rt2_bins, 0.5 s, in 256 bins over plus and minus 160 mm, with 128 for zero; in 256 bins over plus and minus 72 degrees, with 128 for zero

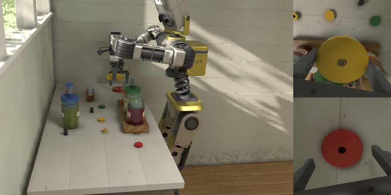R 290 -483 55, 0 0 -100, 96 29 0, 110. L 361 -31 244, 0 0 -100, -17 -99 0, 90. Base. Camera 518 1670 750, -19 -92 -34, -98 18 5

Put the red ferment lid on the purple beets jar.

0 128 128 128 128 128 128 0 66 62 106 128 127 123 69 128 128 128
